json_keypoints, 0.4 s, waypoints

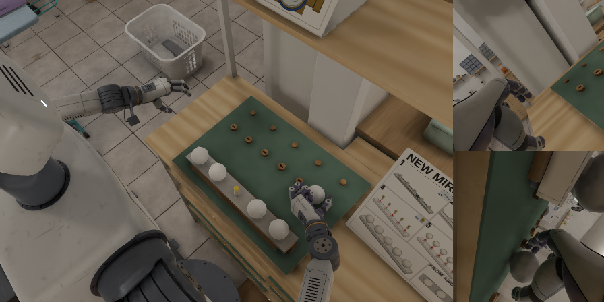R 532 -157 49, 91 23 -34, -29 95 -12, 71, tips 15 4 124, 24 89 125, 6 90 125, -10 41 64, -22 40 57. L 437 353 136, 45 -10 -88, -86 20 -47, 71, tips 15 -4 124, 23 -90 125, 6 -90 125, -10 -40 66, -21 -39 60. Base. Camera 135 -373 1022, 27 45 -85, 74 -67 -12
{"right": {"points": [422.4, -185.2, 89.7, 544.8, -200.4, 54.6, 518.8, -114.3, 43.5], "thumb": [14.9, 3.8, 124.3], "index": [23.9, 89.2, 125.4], "middle": [6.0, 89.5, 125.3], "ring": [-9.7, 40.8, 64.4], "little": [-21.6, 39.7, 57.4]}, "left": {"points": [382.6, 365.5, 242.2, 398.0, 362.2, 114.8, 476.4, 343.6, 157.3], "thumb": [14.8, -3.6, 123.8], "index": [23.4, -89.6, 125.5], "middle": [6.0, -89.9, 124.9], "ring": [-9.5, -39.9, 66.0], "little": [-20.9, -38.8, 59.9]}, "base": [0.0, 0.0, 0.000]}

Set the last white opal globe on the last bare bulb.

{"right": {"points": [444.5, -176.7, 136.4, 539.4, -202.7, 54.0, 514.7, -115.4, 48.1], "thumb": [15.0, 3.8, 124.3], "index": [23.9, 90.1, 125.4], "middle": [6.0, 89.7, 125.3], "ring": [-9.7, 39.7, 65.7], "little": [-21.7, 39.6, 59.2]}, "left": {"points": [382.7, 365.4, 242.2, 397.9, 362.1, 114.7, 476.6, 343.5, 157.4], "thumb": [14.7, -2.9, 124.1], "ring": [-9.5, -39.9, 65.8], "little": [-20.7, -38.8, 59.9]}, "base": [0.0, 0.1, 0.000]}
